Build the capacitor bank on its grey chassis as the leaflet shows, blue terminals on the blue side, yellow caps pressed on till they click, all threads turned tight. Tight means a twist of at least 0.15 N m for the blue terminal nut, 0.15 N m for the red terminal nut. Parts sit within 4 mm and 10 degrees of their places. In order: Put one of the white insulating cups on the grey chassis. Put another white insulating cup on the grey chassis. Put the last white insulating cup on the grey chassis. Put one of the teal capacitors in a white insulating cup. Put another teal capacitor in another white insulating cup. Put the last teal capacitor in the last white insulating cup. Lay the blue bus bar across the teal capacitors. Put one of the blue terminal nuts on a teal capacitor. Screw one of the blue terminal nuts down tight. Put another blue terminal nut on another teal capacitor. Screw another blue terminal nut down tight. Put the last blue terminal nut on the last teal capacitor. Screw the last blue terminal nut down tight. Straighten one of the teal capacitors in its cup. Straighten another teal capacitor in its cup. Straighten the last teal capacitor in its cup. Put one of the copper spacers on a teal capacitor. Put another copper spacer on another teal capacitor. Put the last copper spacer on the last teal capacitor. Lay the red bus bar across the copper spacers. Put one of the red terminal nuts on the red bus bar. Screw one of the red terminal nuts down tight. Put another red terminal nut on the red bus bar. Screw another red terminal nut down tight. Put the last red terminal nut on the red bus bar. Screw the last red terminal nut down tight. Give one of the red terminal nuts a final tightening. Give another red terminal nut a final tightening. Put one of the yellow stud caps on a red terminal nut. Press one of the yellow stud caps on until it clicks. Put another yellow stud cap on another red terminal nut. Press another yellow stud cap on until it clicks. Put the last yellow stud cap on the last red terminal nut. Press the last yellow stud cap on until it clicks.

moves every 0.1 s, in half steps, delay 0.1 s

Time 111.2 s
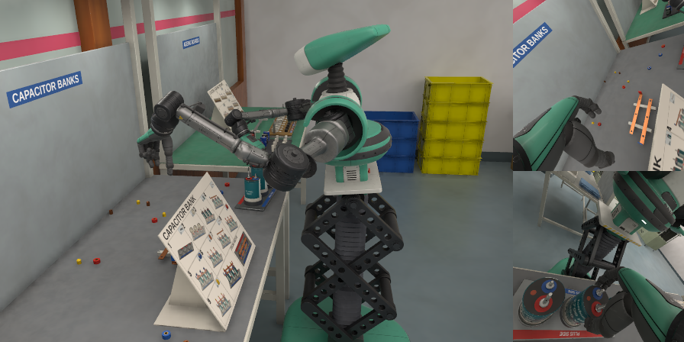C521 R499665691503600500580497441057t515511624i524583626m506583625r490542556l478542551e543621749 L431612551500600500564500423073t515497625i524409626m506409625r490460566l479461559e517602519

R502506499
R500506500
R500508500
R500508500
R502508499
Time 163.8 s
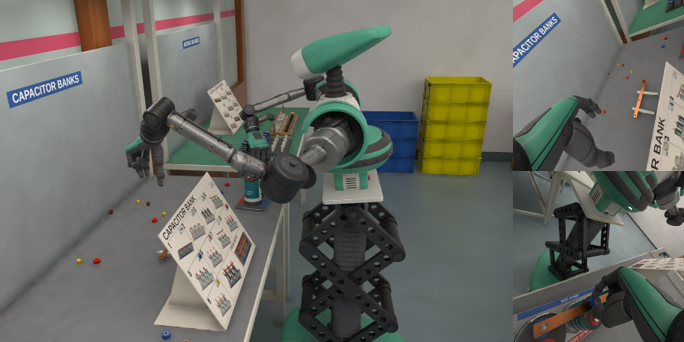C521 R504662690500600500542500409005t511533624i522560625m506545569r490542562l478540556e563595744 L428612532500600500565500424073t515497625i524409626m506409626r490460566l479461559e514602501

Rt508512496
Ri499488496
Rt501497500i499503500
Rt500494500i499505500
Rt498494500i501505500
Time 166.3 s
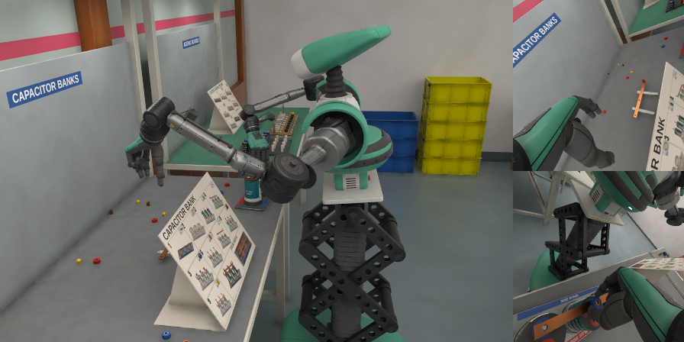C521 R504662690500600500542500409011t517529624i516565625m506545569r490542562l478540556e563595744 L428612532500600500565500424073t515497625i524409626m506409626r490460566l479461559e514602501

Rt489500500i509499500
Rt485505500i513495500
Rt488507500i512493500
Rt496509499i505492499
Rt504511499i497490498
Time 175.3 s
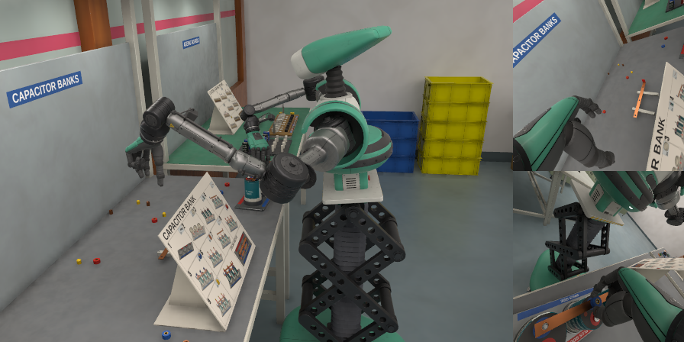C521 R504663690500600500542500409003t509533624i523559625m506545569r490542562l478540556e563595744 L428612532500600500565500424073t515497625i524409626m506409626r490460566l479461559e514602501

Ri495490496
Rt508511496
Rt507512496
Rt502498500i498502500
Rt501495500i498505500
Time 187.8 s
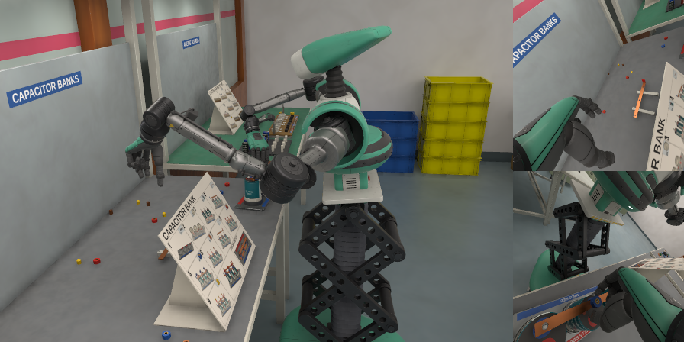C521 R504663690500600500542500409014t513527624i518567625m506545569r490542562l478540556e563595744 L428612532500600500565500424073t515497625i524409626m506409626r490460566l479461559e514602501

Rt488507500i511494500
Rt493507500i506493500
Rt499509499i499492498
Rt506512498i494489497
Rt508513497i493488496
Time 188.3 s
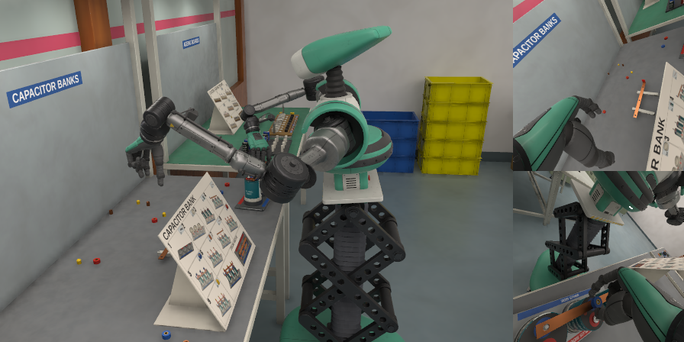C521 R504663690500600500541500409001t504534624i528556624m506545569r490542562l478540556e563595744 L428612532500600500565500424073t515497625i524409626m506409626r490460566l479461559e514602501

Rt508508499i496494498
hold
Rt508507499i498495498
hold
Ri498495498
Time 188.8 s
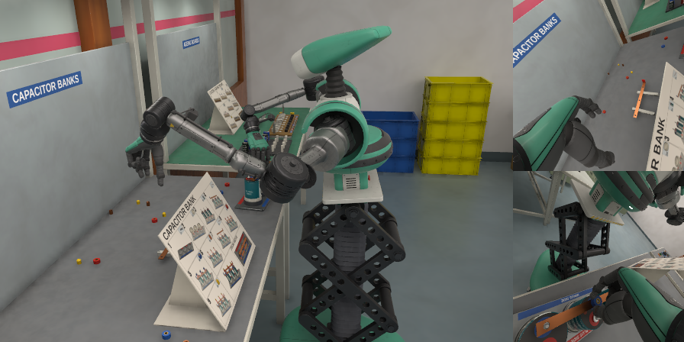C521 R504663690500600500542500409000t508535625i526555624m506545569r490542562l478540556e563595744 L428612532500600500565500424073t515497625i524409626m506409626r490460566l479461559e514602501

Rt506508498i497495498
hold
hold
hold
Rt502509498i499495498
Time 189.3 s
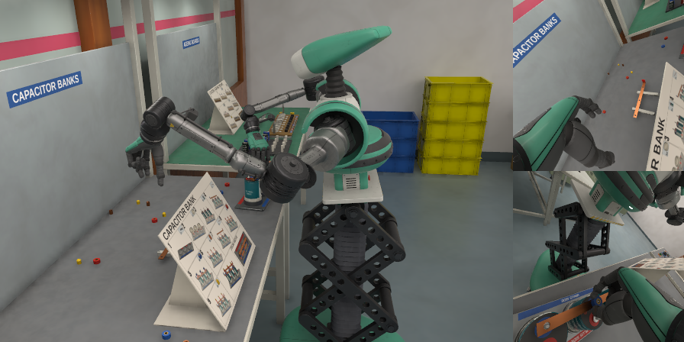C521 R504663690500600500542500409001t509534625i524555624m506545569r490542562l478540556e563595744 L428612532500600500565500424073t515497625i524409626m506409626r490460566l479461559e514602501

Rt496502499i502501500
Rt493497499i505506501
Rt495496499i503507501
Rt500495499i498507500
Rt506494500i492506500
R500500500t510495500i490505500
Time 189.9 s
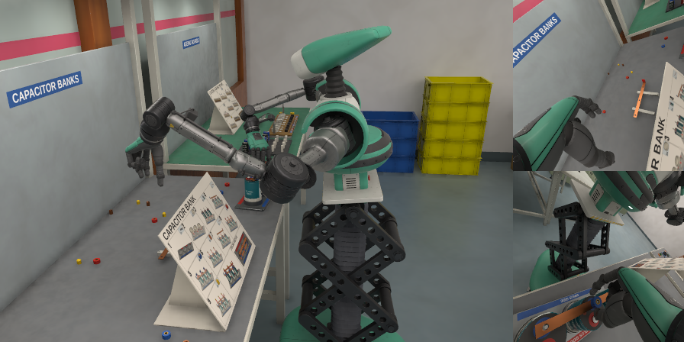C521 R504663690500600500542500409008t505530624i526563625m506545569r490542562l478540556e563595744 L428612531500600500565500424073t515497625i524409626m506409626r490460566l479461559e514602501

Rt499500500i501500500
Rt500501500i499500500m500499502r500499501
Rt504499500i496501500m500499505r500500502l501499503
Rr500500502
Rr500500502
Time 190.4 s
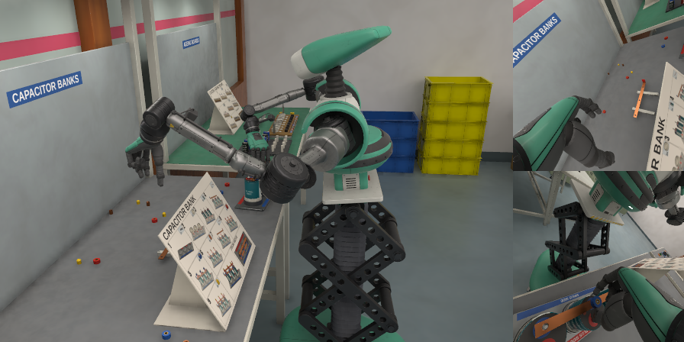C521 R504663690500600500542500409012t511528624i520566625m506544572r490542563l478540557e563595744 L428612532500600500565500424073t515497625i524409626m506409625r490460566l479461559e514602501

R497500497i498500500
R498500494i498500500r500499501
hold
Rr500499501
R500498500
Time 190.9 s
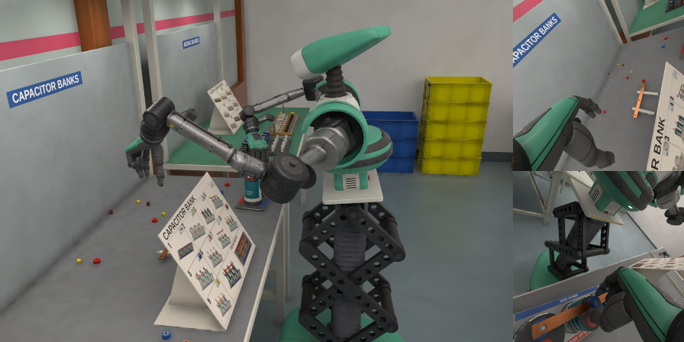C521 R503663689500600500542500409014t515527624i515567625m506544574r490541565l479539559e562595744 L428612532500600500565500424073t515497625i524409626m506409626r490460566l479461559e514602501

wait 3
Rt500503500i500496500
Rt500504500
Ri500496500
Rt500503500i500495500
Rt500499500i500498500
Rt500504499i501495498m500500499r500500499l500500499
Rt501509498i502491497m500500497r500500497l500500497
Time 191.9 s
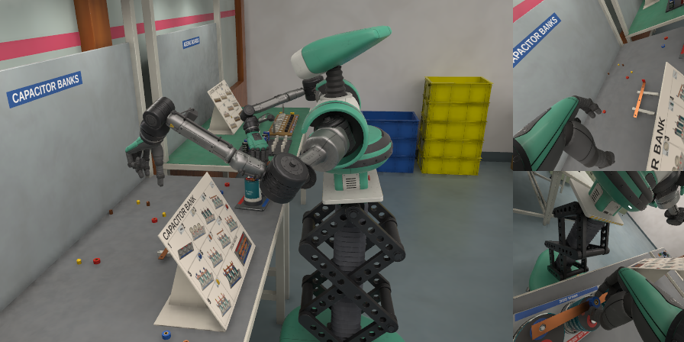C521 R503663689500600500542500409009t515529624i515563625m506544574r490540566l479539559e562595744 L428612532500600500565500424073t515497625i524409626m506409626r490460566l479461559e514602501

Rt501511497i502490497
Rt501511497i501490497m500500497r500500497l501500497
Rm500500497r500500497
Rm500500497r500500497l501501498
Rm500500497r500500497l500500498
hold
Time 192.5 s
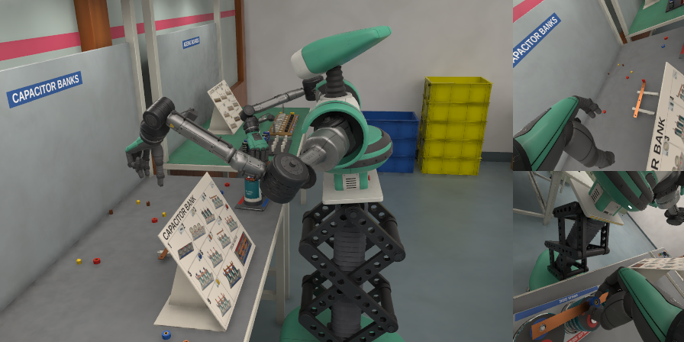C521 R503663689500600500542500409007t515531624i515563625m507544569r490540561l479540555e562595744 L428612532500600500565500424073t515497625i524409626m506409626r490460566l479461559e514602501

Rm500500497r500501497l500500498
hold
Rm500500497l500501498
Rm500500497r499501499
hold
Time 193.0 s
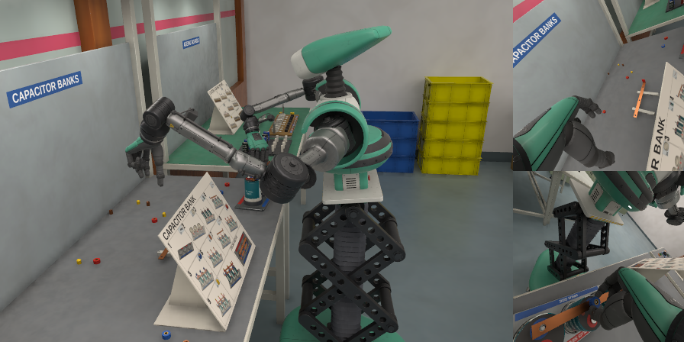C521 R503663689500600500542500409007t515531624i515563625m507544564r491541557l479540552e562595744 L428612532500600500565500424073t515497625i524409626m506409626r490460566l479461559e514602501

hold
Rm500501500r500501499l500501499
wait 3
Rt500508498i501492498m500500501r500500501l500500501
Rt500497500i500503500m500500502r500499502
Rt499495500i501505500m500500503r500499502l500499502
Rt495497500i505503500r500499502l501499502
Rt489501500i510499500m500500502r500500502
Rt487505500i512495500m500499502r500500502l501500502
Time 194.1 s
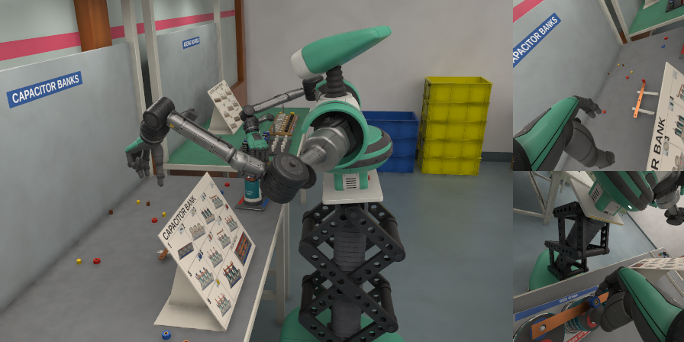C521 R503663689500600500542500409013t513527624i517567625m507545566r490541558l478541553e562595744 L428612532500600500565500424073t515497625i524409626m506409626r490460566l479461559e514602501

Rt490507500i509493500
Rt497508499i503492499m500500502r500500501
Rt503511499i497490498r500500501
Rt507514497i494488496
Rt508510499i495492498r500500501l500500501
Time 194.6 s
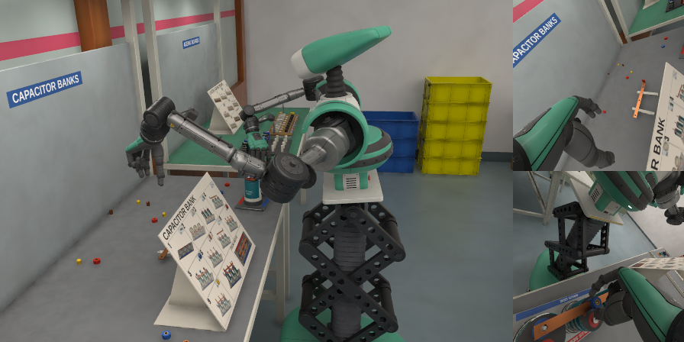C521 R503663689500600500541500409002t504533625i528556624m507544568r490541560l479541555e562595744 L428612532500600500565500424073t515497625i524409626m506409626r490460566l479461559e514602501

Rt508509498i496494498
Ri495494497
Rt508510497m500500501
Rt509510496i495493496
Rt509511496i495493497
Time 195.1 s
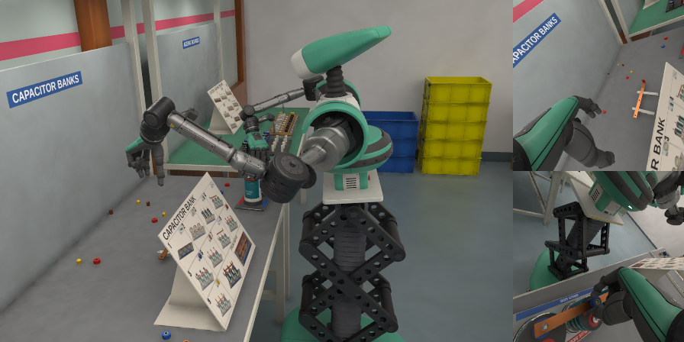C521 R504663689500600500542500409003t509533625i524557625m507544569r490541561l478541555e562595744 L428612532500600500565500424073t515497625i524409626m506409626r490460566l479461559e514602501

Rt508512496i495492497
Rt507512496i496491497
Ri498491497r500500501
Rt500498499i498503500
Rt498495499i499506500
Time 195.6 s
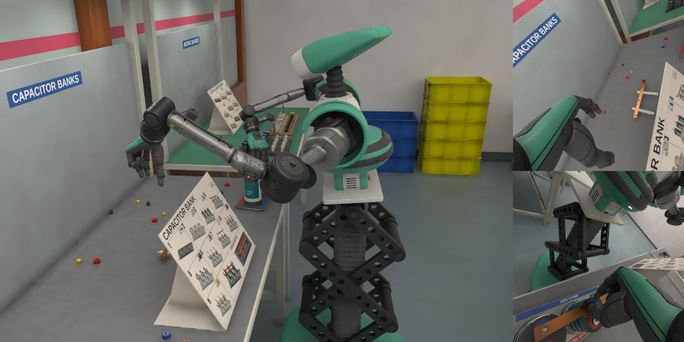C521 R504663689500600500542500409004t519533624i516560625m507544570r490541562l478541555e562595744 L428612532500600500565500424073t515497625i524409626m506409626r490460566l479461559e514602501

Rt498494500i499507500
Rt495496500i502505500
Rt490499500i508501500
Rt485504500i512496500
Rt486507500i512493500
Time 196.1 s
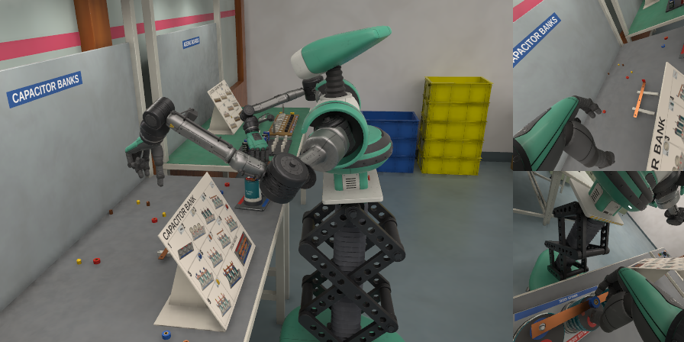C521 R503663689500600500542500409013t510527624i521567625m507544570r490541562l478541556e562595744 L428612531500600500565500424073t515497625i524409626m506409626r490460566l479461559e514602501

R500500500t493508500i506492500
Rt501510499i499491499
Rt506513498i494488497
Rt508513497i494489496
Rt508509498i495493497
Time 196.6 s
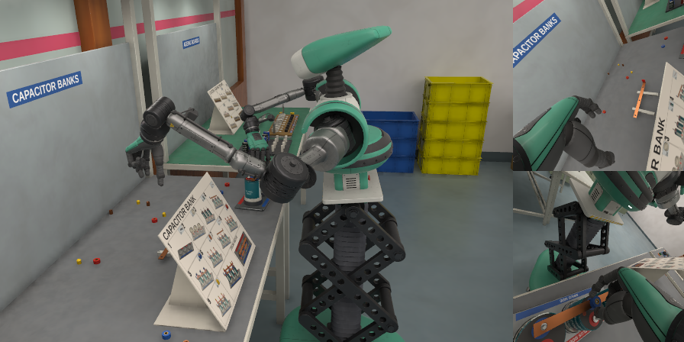C521 R503663689500600500541500409000t505535625i527556624m507544570r490541562l478541556e562595744 L428612532500600500565500424073t515497625i524409626m506409626r490460566l479461559e514602501

Rt509508498
Ri496493497
Rt509510497i495493497
Rt509511496
Rt510512495i495492496
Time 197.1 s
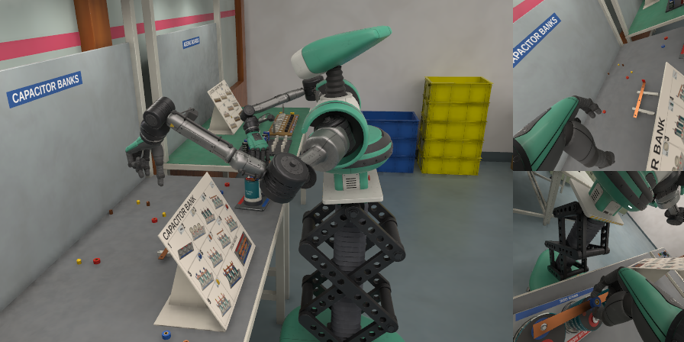C521 R503663689500600500542500409004t509533625i524558625m507544570r490541562l478541556e562595744 L428612532500600500565500424073t515497625i524409626m506409626r490460566l479461559e514602501

Ri496490496
Rt507513495
Rt505513496
Rt500498500i498504500
Rt499495500i498506500
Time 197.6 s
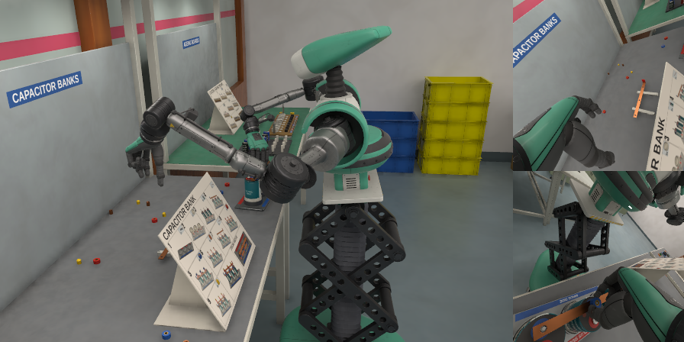C521 R503663689500600500542500409006t518531624i517561625m507544570r490541562l478541556e562595744 L428612532500600500565500424073t515497625i524409626m506409626r490460566l479461559e514602501

Rt497495500i499506500
Rt492498500i505502500
Rt487502500i511498500
Rt486506500i513494500
Rt491507500i509493500
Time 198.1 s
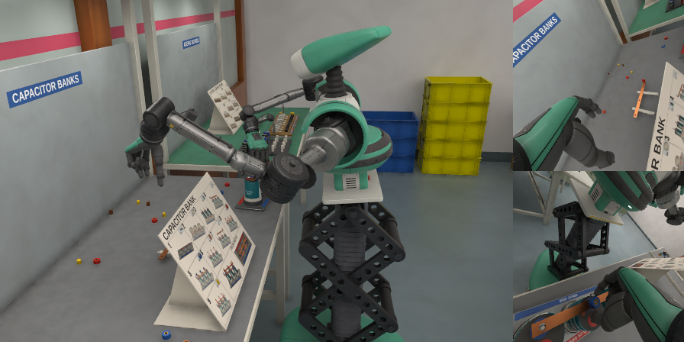C521 R503663689500600500542500409012t507528624i524565625m507544570r490541562l478541556e562595744 L428612532500600500565500424073t515497625i524409626m506409626r490460566l479461559e514602501

Rt498509499i502492499
Rt504512498i495489497
Rt507514497i493488496
Rt508509499i495493498
Rt509508499
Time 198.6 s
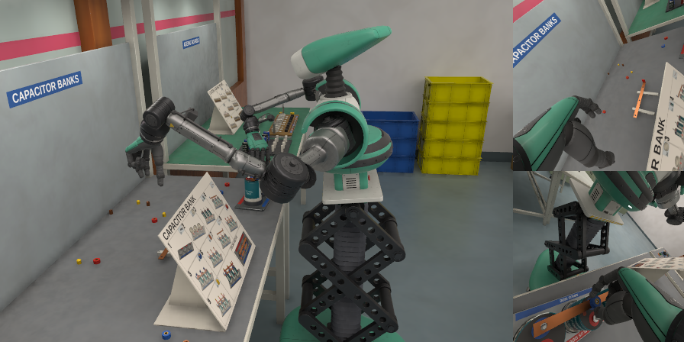C521 R503663689500600500541500409000t505535624i526556624m507544570r490541562l478541556e562595744 L428612532500600500565500424073t515497625i524409626m506409626r490460566l479461559e514602501

Rt509509498i496493497
Rt509510497i496493497
Rt509511496i495492496
Rt509511495i495491496
Rt508512495i495490496
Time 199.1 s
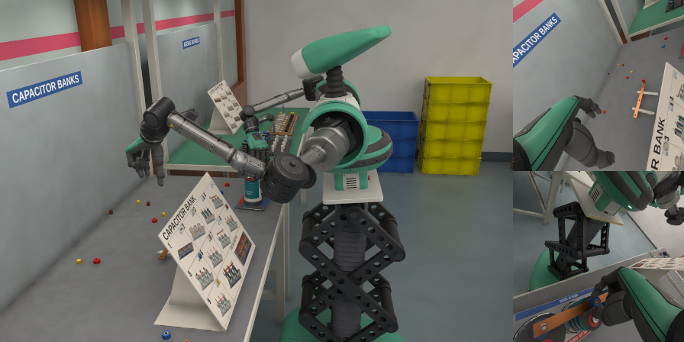C521 R503663689500600500542500409005t511532625i521560625m507544570r490541562l478541556e562595744 L428612532500600500565500424073t515497625i524409626m506409626r490460566l479461559e514602501

Rt507513495
hold
Rt501499499i499503500
Rt500496500i499506500
Rt499495500i499506500
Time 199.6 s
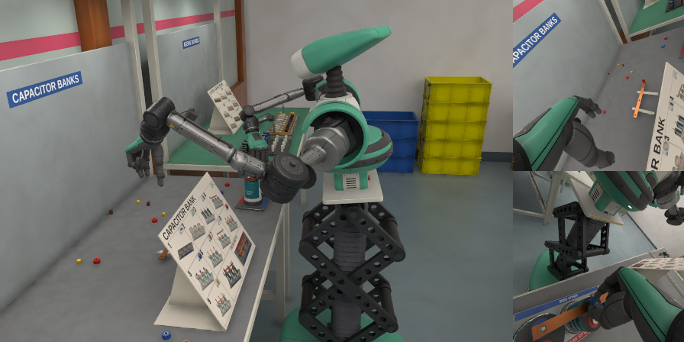C521 R503663689500600500542500409008t518530624i516563625m507544570r490541562l478541556e562595744 L428612532500600500565500424073t515497625i524409626m506409626r490460566l479461559e514602501

R500500500t495497500i503503500
Rt489500500i509499500
Rt485505500i513495500
Rt487507500i511493500
Rt495508500i504493500
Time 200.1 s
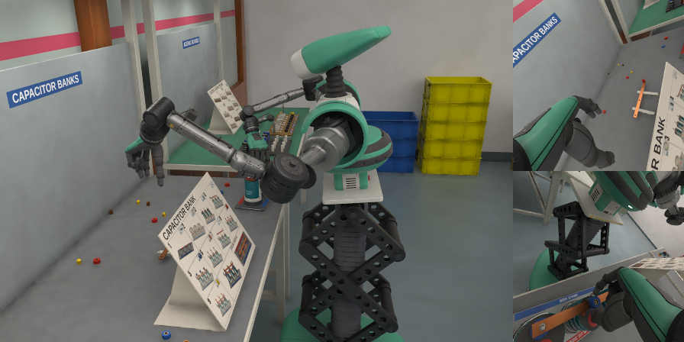C521 R503663689500600500542500409010t505529624i527564625m507544570r490541562l478541556e562595744 L428612532500600500565500424073t515497625i524409626m506409626r490460566l479461559e514602501

Rt502511499i497490498
Rt507514498i494488497
Rt509510498
Ri496493497
Rt509509498i496493497
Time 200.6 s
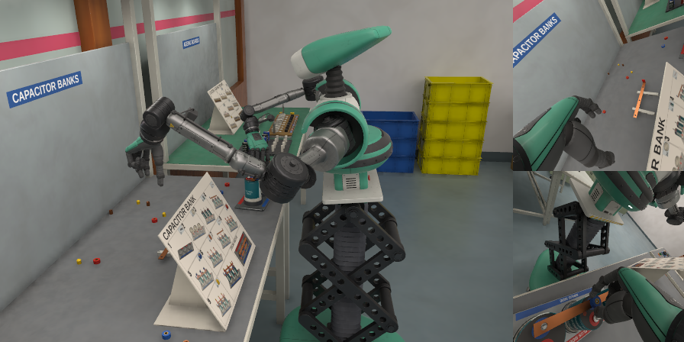C521 R503663689500600500541500409001t506534625i527556625m507544570r490541562l478541556e562595744 L428612532500600500565500424073t515497625i524409626m506409626r490460566l479461559e514602501

Rt509509497i495493496
Rt509510496i494493496
Rt509511496i494492496
Rt509512496i495491497
Ri496490497
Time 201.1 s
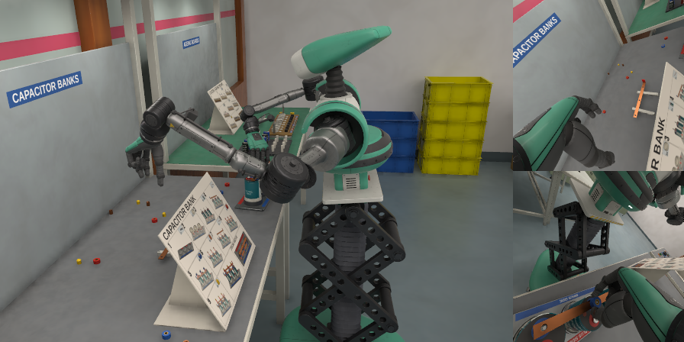C521 R503663689500600500542500409006t512531625i520560625m507544570r490541562l478541556e562595744 L428612532500600500565500424073t515497625i524409626m506409626r490460566l479461559e514602501

Rt506513495
Rt501500499i498501500
Rt499497499i499504500
Rt499495500i499505500
Rt497496500i501504500
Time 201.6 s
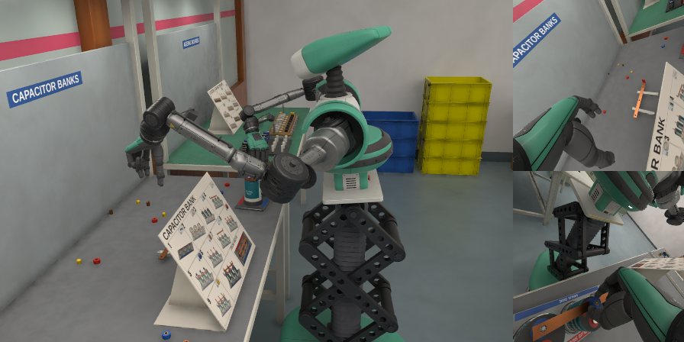C521 R503663689500600500542500409010t517529624i515565625m507544570r490541562l478541556e562595744 L428612532500600500565500424073t515497625i524409626m506409626r490460566l479461559e514602501

Rt492499500i507501500
Rt487503500i512497500
Rt486507500i513494500
Rt492508500i508493499
Rt499509499i500491498
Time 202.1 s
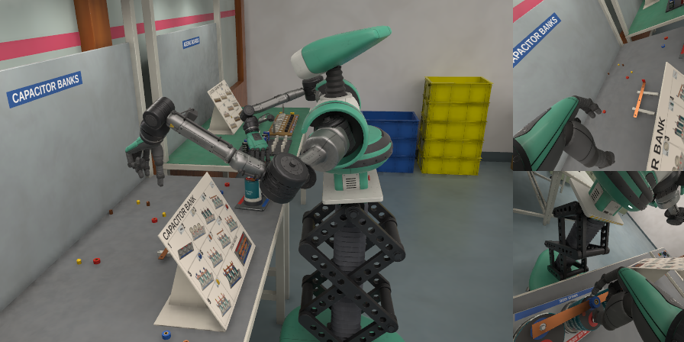C521 R503663689500600500542500409009t505529624i527564626m507544570r490541562l478541556e562595744 L428612532500600500565500424073t515497625i524409626m506409626r490460566l479461559e514602501

Rt505512498i494488497
Rt508513498i494488497
Rt509509499i496493498
Rt509509498i496494497
Rt509509497i495494497
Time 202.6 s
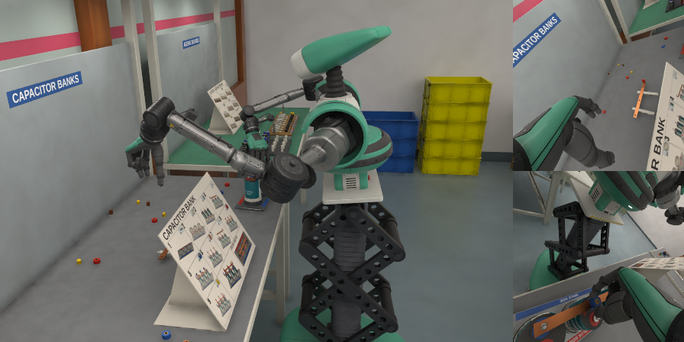C521 R503663689500600500541500409001t505534625i527556625m507544570r490541562l478541556e562595744 L428612532500600500565500424073t515497625i524409626m506409626r490460566l479461559e514602501

Rt509510497i495493497
Rt509510496i494492496
Rt509511496i495491496
Rt508513495i495490496
Rt507513495
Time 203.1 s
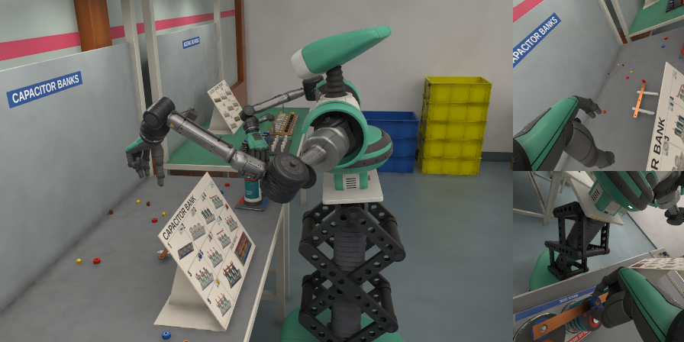C521 R503663689500600500542500409006t513531625i520560625m507544570r490541562l478541556e562595744 L428612532500600500565500424073t515497625i524409626m506409625r490460566l479461559e514602501

hold
Rt500498499i499503500
Rt499495500i499506500
Rt498495500
Rt493497500i504503500
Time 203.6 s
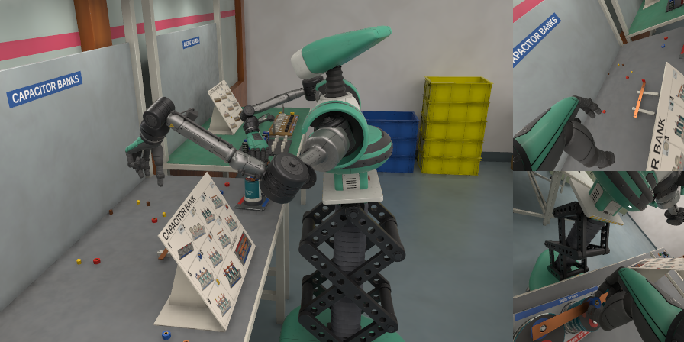C521 R503663689500600500542500409010t518529624i515564625m507544570r490541562l478541556e562595744 L428612532500600500565500424073t515497625i524409626m506409626r490460566l479461559e514602501

Rt488502500i510499500
Rt485506500i513495500
Rt489508500i510493500
Rt497508500i504492500
Rt504511499i497490498
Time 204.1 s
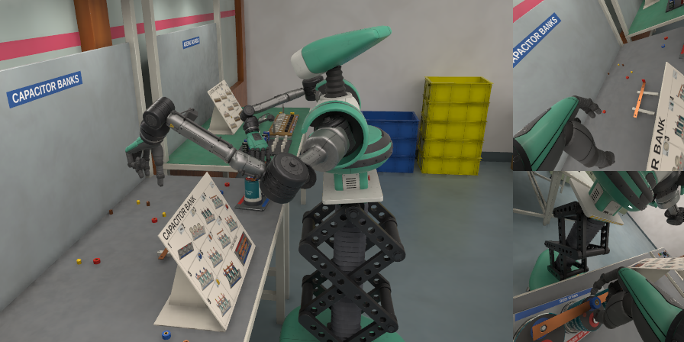C521 R503663689500600500542500409007t503531624i529562625m507544570r490541562l478541556e562595744 L428612532500600500565500424073t515497625i524409626m506409626r490460566l479461559e514602501

Rt508513497i494488496
Rt509509498i495492497
hold
Rt508508498i495493497
Rt509509498i495493497
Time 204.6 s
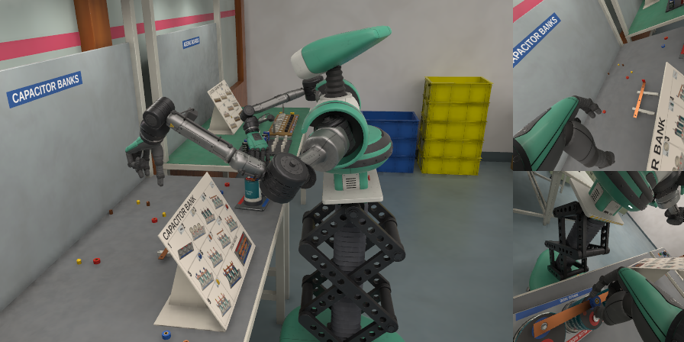C521 R503663689500600500542500409001t506534625i526557625m507544570r490541562l478541556e562595744 L428612532500600500565500424073t515497625i524409626m506409626r490460566l479461559e514602501

Rt509510497i494492497
Rt509511496i494491496
Rt508512495
Rt508513495i497490496
hold
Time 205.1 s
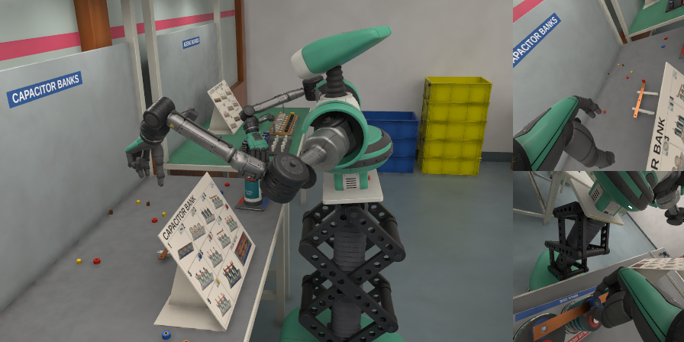C521 R503663689500600500542500409006t514531624i518561625m507544570r490541562l478541556e562595744 L428612532500600500565500424073t515497625i524409626m506409625r490460566l479461559e514602501

Rt501500499i498502500
Rt500496500i499505500
Rt499495500i499505500
Rt496496500i502503500
Rt490500500i507500500
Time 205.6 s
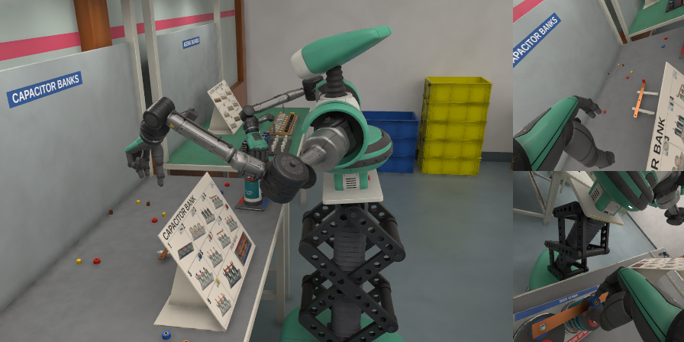C521 R503663689500600500542500409012t517528624i515566625m507544570r490541562l478541556e562595744 L428612532500600500565500424073t515497625i524409626m506409626r490460566l479461559e514602501

Rt486504500i512496500
Rt486507500i512494500
Rt494508500i507493500
R500500500t501510499i499491498
Rt506513498i494488497
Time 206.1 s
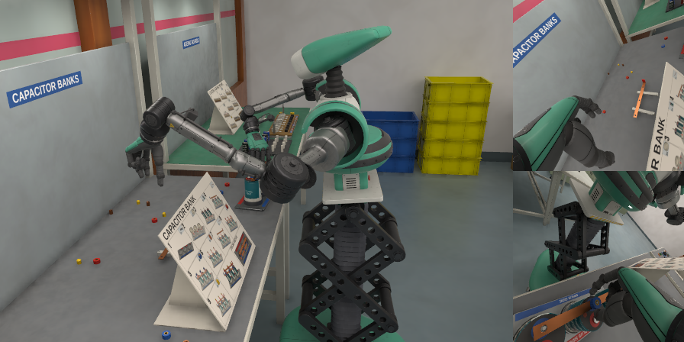C521 R503663689500600500541500409004t503533625i530560625m507544570r490541562l478541556e562595744 L428612532500600500565500424073t515497625i524409626m506409626r490460566l479461559e514602501

Rt508513497i494489496
Rt509508499i496493498
Rt509508498i496493497
Rt509509498i495493497
Rt509509496i494493496
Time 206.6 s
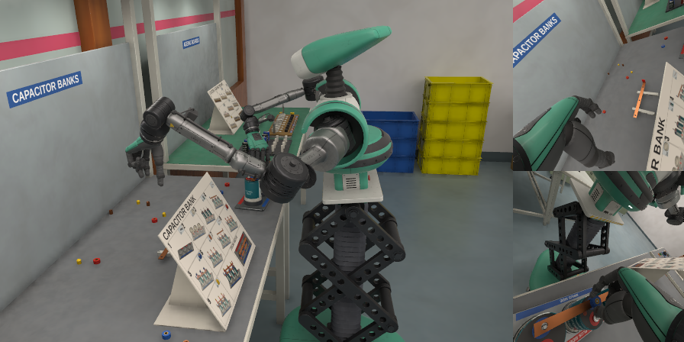C521 R503663689500600500542500409001t506534625i526557625m507544570r490541562l478541556e562595744 L428612532500600500565500424073t515497625i524409626m506409626r490460566l479461559e514602501

Rt510510496i494492496
Rt510511495i495491496
Rt509513496i497490497
Ri498490497
hold
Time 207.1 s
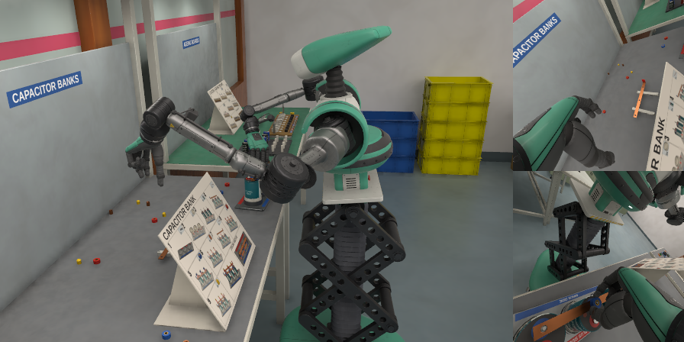C521 R503663689500600500542500409006t515531624i518561625m507544570r490541562l478541556e562595744 L428612532500600500565500424073t515497625i524409626m506409626r490460566l479461559e514602501

Rt501498500i499503500
Rt500495500i499506500
Rt499495500i500505500
Rt493497500i505502500
Rt487502500i511498500
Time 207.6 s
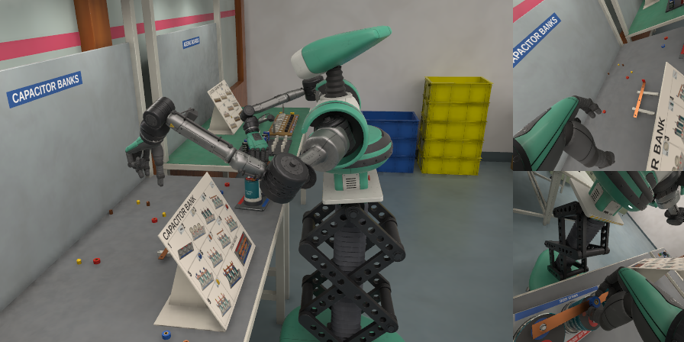C521 R503663689500600500542500409013t517527624i515566625m507544570r490541562l478541556e562595744 L428612532500600500565500424073t515497625i524409626m506409626r490460566l479461559e514602501

Rt485506500i513494500
Rt491508499i509493499
Rt498509499i501492499
Rt504512498i495489497
Rt507514498i493488497
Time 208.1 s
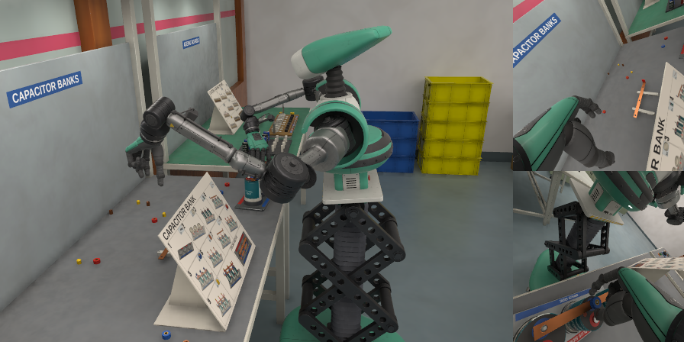C521 R503663689500600500541500409004t503533625i529559625m507544570r490541562l478541556e562595744 L428612532500600500565500424073t515497625i524409626m506409626r490460566l479461559e514602501

Rt509509499i496492498
Rt509508498i496493497
Ri496493497
Rt509509497i495493497
Rt510510496i495492496
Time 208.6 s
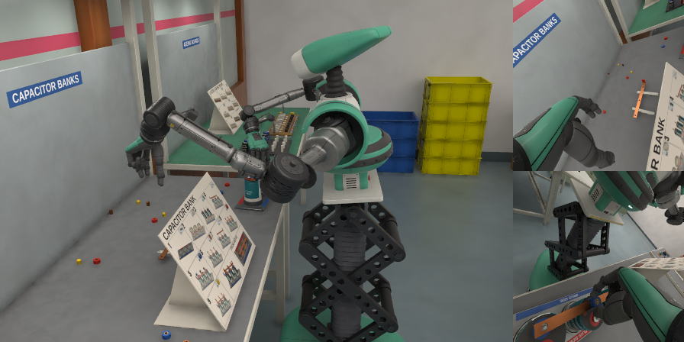C521 R503663689500600500542500409002t507534625i525557625m507544570r490541562l478541556e562595744 L428612532500600500565500424073t515497625i524409626m506409626r490460566l479461559e514602501

Rt510511496i495492496
Rt510512496i496492497
Rt509513496i497491497
hold
Rt504511496i499492497
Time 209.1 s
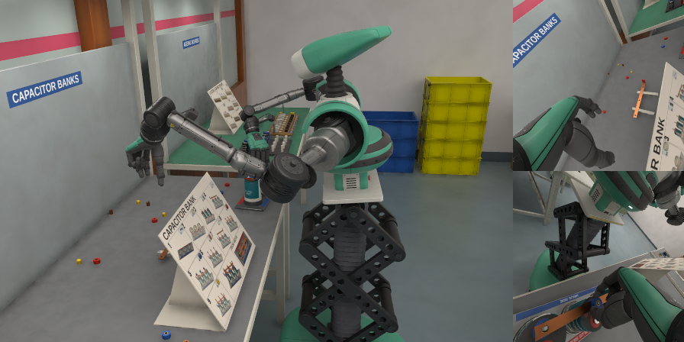C521 R504663689500600500542500409005t513531624i518560625m507544570r490541562l478541556e562595744 L428612532500600500565500424073t515497625i524409626m506409626r490460566l479461559e514602501

Rt500502498i499501499
Rt499494500i498508501
Rt499493500i498508501
hold
Rt499498500
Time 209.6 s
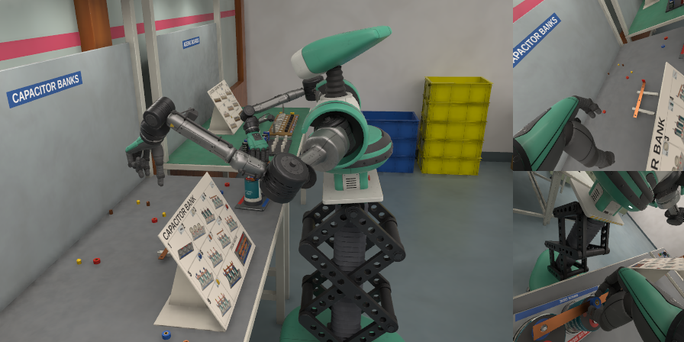C521 R503663689500600500542500409011t517529623i515566625m507544570r490541562l478541556e562595744 L428612532500600500565500424073t515497625i524409626m506409626r490460566l479461559e514602501

Rt498499500i500501500
Rt499500500
Rm500500501
Rt499500501m499500502r500500502l500499503
Rl501498503
Rt499499501i500501500m500500502r500500502l501499503
